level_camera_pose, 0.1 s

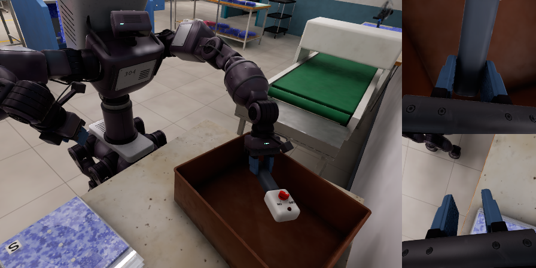R -305 405 498, 10 86 50, 98 0 -20, 36. L 230 496 515, 9 91 -40, -97 0 -22, 36. Camera 625, 5 59 80, 100 -9 0
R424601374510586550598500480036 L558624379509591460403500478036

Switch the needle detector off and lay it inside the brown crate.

R424601375510586550598500480036 L558637379510591459403500478000
